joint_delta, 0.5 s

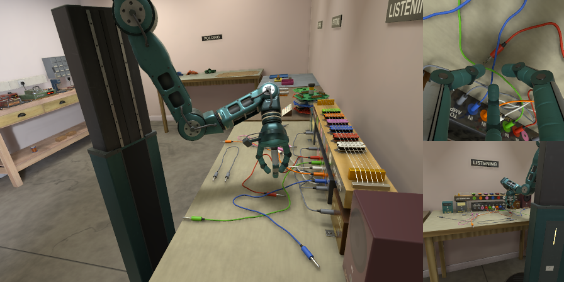R joints -41 13 99 -47 -113 -93, 403 166 96, 7 -3 -100, -43 90 -6, 29, tips 0 -22 152, 19 11 153, -20 11 152. Torso joints 811. Base. Camera 655 -506 505, -55 75 -38, 83 56 -10

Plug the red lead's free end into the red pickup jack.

R487422580523550454499t500500500i500500500m500500500
